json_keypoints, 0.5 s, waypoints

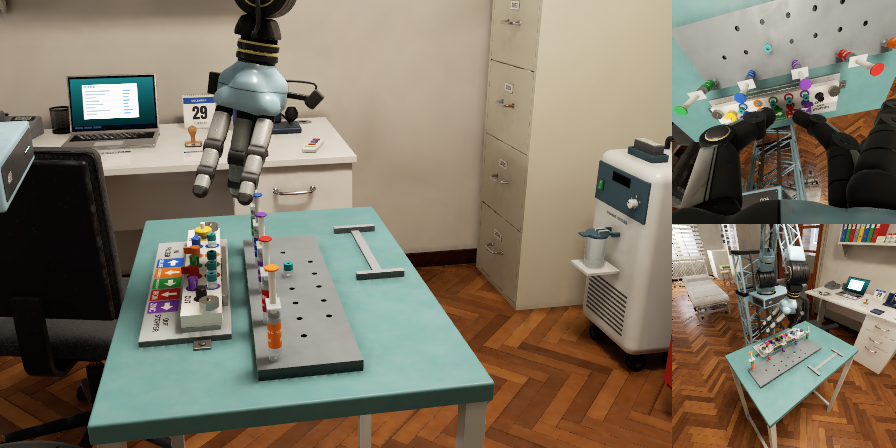R 526 -241 183, -18 -1 -98, -35 -93 7, 22, tips 0 -24 176, 30 123 158, 0 22 178, -30 122 159. Camera 395 -1228 466, 25 91 -34, 96 -27 -1
{"arm": {"points": [547.3, -240.2, 300.6, 533.6, -221.2, 181.1, 518.8, -260.5, 184.0], "thumb": [0.0, -23.7, 175.7], "index": [30.3, 123.5, 158.2], "middle": [0.0, 21.7, 177.7], "ring": [-30.3, 122.2, 159.3]}}

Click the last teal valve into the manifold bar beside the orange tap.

{"arm": {"points": [606.5, -227.8, 235.8, 584.7, -215.8, 116.5, 588.9, -257.8, 119.0], "thumb": [0.0, -23.8, 175.9], "index": [30.3, 125.7, 156.3], "middle": [0.0, 21.4, 177.7], "ring": [-30.3, 125.1, 156.5]}}
